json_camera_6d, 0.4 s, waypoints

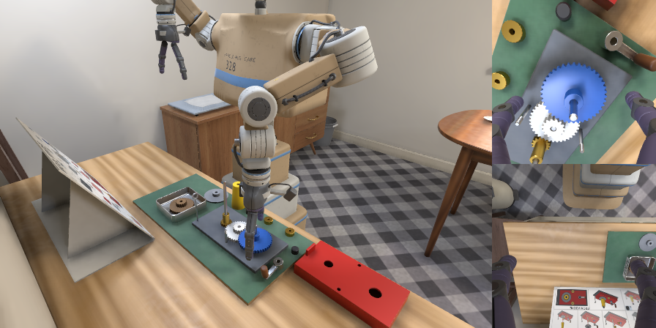R -251 -313 989, 1 88 47, 68 34 -65, 126, tips 0 -74 146, 0 74 147. L 22 163 687, 0 88 47, -22 46 -86, 117, tips 0 67 146, 0 -67 147. Base. Camera 522, 0 -88 -47
{"right": {"position": [-0.251, -0.313, 0.989], "rotation": [0.731, -0.324, 0.601, 0.683, 0.339, -0.647], "gripper": 0.126, "thumb": [0.000, -0.074, 0.146], "index": [0.000, 0.074, 0.147]}, "left": {"position": [0.022, 0.163, 0.687], "rotation": [0.974, 0.102, -0.200, -0.225, 0.459, -0.860], "gripper": 0.117, "thumb": [0.000, 0.067, 0.146], "index": [0.000, -0.067, 0.147]}, "base": [0.000, 0.000, 0.000]}

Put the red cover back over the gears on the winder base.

{"right": {"position": [-0.251, -0.313, 0.989], "rotation": [0.731, -0.324, 0.601, 0.683, 0.338, -0.648], "gripper": 0.126, "thumb": [0.000, -0.074, 0.146], "index": [0.000, 0.074, 0.147]}, "left": {"position": [0.022, 0.158, 0.684], "rotation": [0.974, 0.102, -0.200, -0.225, 0.459, -0.860], "gripper": 0.118, "thumb": [0.000, 0.067, 0.146], "index": [0.000, -0.067, 0.147]}, "base": [0.000, 0.000, 0.000]}
